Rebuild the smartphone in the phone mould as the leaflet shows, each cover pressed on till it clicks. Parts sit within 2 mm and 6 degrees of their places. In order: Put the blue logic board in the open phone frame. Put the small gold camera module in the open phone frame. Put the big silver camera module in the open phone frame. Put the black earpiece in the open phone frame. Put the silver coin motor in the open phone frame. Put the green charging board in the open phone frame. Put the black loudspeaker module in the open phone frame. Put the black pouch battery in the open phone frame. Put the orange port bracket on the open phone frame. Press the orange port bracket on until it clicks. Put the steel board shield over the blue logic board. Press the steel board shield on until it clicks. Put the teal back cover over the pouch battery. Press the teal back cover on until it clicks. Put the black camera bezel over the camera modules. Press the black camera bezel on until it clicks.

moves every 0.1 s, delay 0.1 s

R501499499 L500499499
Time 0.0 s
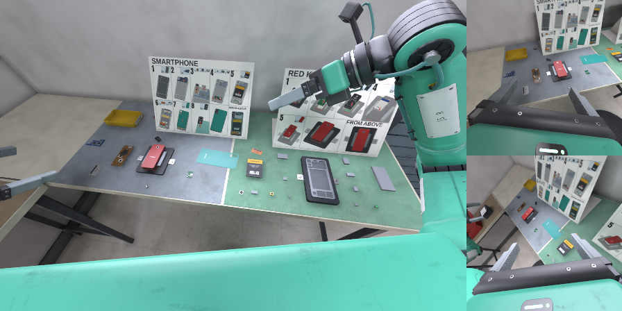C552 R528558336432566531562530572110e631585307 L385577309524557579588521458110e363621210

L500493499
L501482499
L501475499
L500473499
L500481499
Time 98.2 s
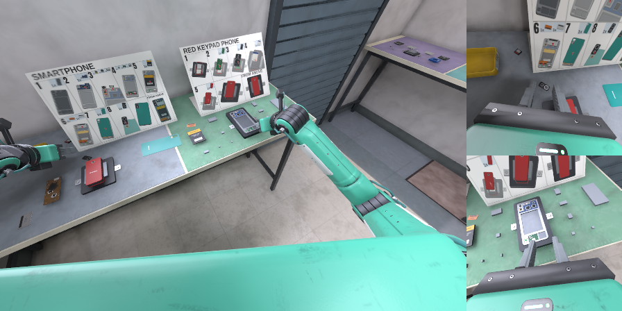C552 R532618386477569569595500532035e609624296 L346616349488569571599500517035e337559221

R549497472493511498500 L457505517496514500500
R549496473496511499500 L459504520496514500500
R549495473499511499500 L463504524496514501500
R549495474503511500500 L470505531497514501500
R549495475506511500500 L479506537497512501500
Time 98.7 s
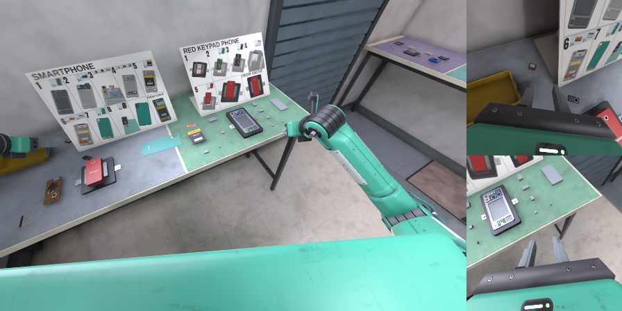C552 R558616371492576564599500512035e625620284 L323619360506575566600500491035e336556235

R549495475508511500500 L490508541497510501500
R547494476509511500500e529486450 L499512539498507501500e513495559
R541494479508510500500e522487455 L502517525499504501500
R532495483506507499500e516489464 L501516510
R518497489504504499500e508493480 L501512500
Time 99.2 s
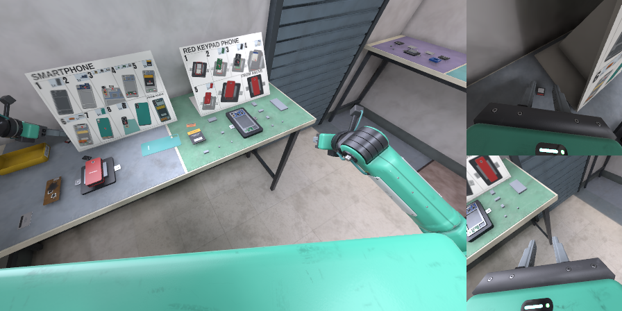C552 R582613358506567574600500492035e641613257 L317625379517577561597500474035e341555263

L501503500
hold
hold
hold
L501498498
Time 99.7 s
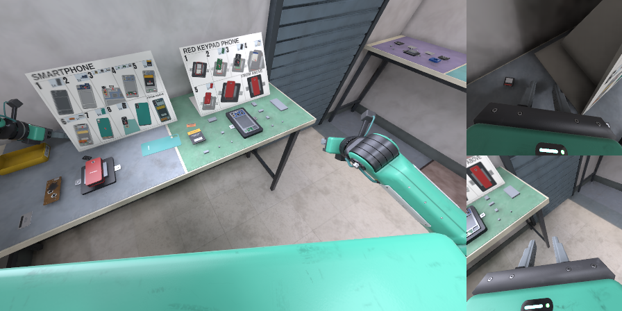C552 R587613356509564576599500489035e644611252 L317628380516577561597500474035e341556265

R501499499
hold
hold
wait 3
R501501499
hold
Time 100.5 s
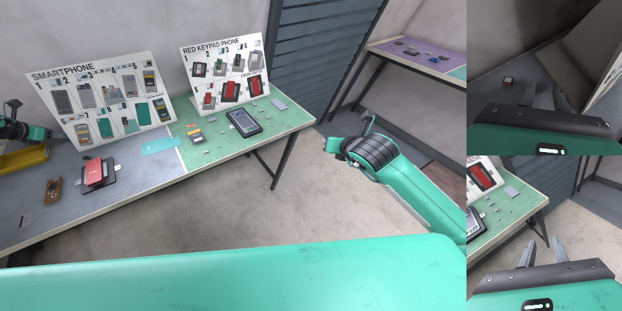C552 R587613356509564576599500489035e644611252 L317628380516577561597500474035e341556265

hold
hold
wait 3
L496487497
L490476494501500500500
R501499498 L477476487502499500500
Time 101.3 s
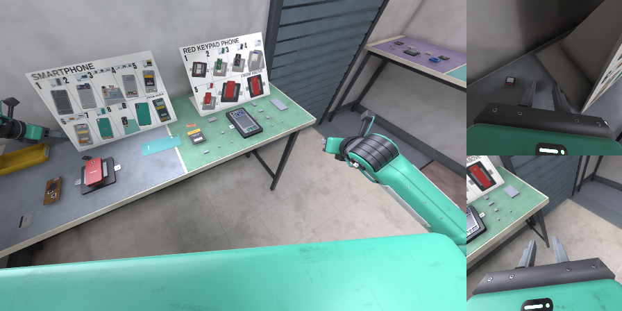C552 R587613356509564576599500489035e644611252 L316625379516577561597500474035e341555265

L466483484504498499500
L463490498506496498500
L468495517508494498500
L481505531509494499500
L492515533509495499500
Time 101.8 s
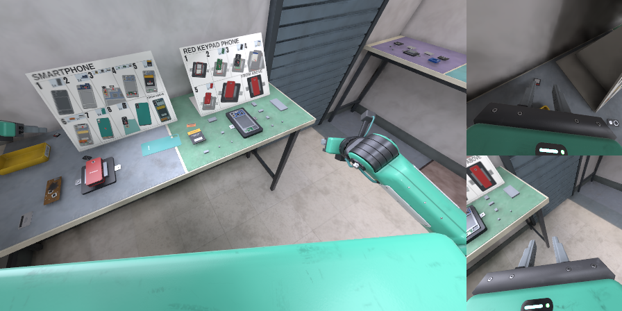C552 R587613356509564576599499489035e644611252 L299619381514570570598500481035e342558266

L499520522506496499500
L500519508503497500500
L500511500
hold
hold
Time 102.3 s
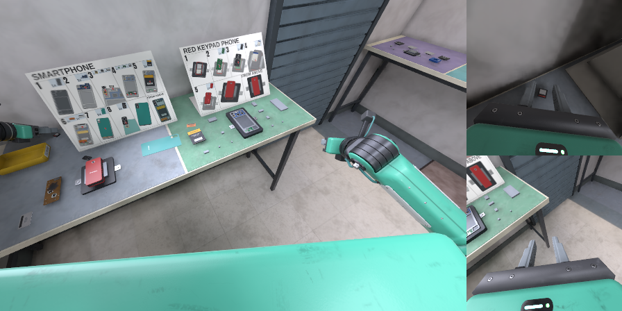C552 R587613355509564576599500489035e644611252 L297627388511565576599500486035e347567277

L502498500
hold
hold
hold
L501506499501500500500
L501513499
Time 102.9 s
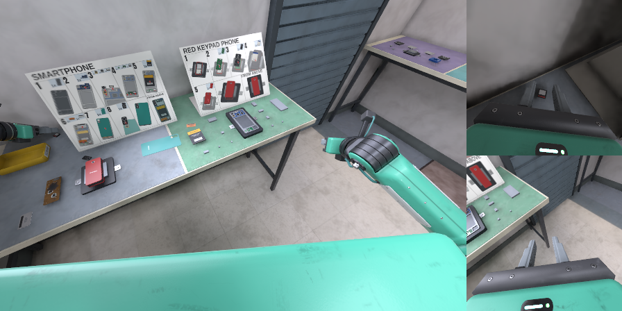C552 R587613355509564576599500489035e644611252 L297627388511565576599500486035e347567277

L501513500
L501509500501500499500
L502504499
hold
L501500499
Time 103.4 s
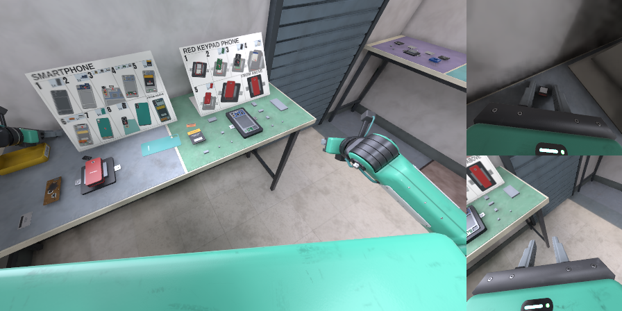C552 R587613355509564576599500489035e644611252 L297633389511563577599500486035e348571278

hold
hold
L501499498500500500497
L500497498
L500497498499500500497
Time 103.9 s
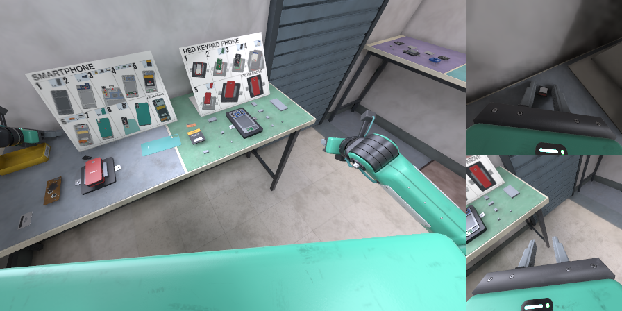C552 R587613355509564576599500489035e644611252 L297633389511563577599500486032e348571278

hold
L501498499500500500497
L501498499
L501498499500500500497
hold
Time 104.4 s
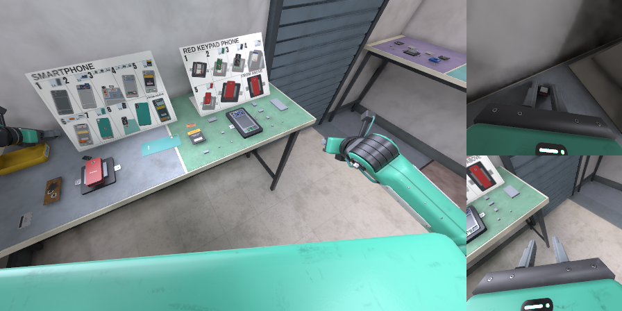C552 R587613355509564576599500489035e644611252 L297633388511564576599499486026e348571278

L501498499500500500497
hold
L502495499500500500497
L502480497
L503463494501500501500e488474482
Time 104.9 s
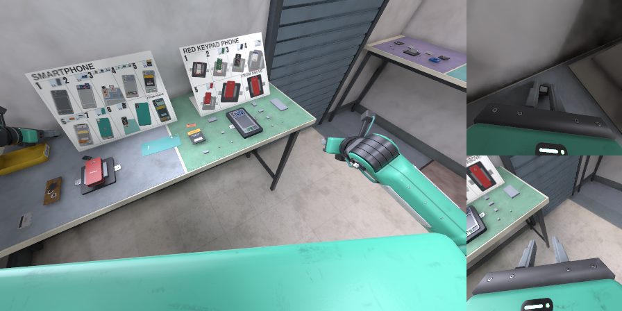C552 R587613355509564576599500489035e644611252 L297632388511564576599499486021e348570278

L507450487
L512444481
L516444477500499500500
L522449476
L533458480500498500500
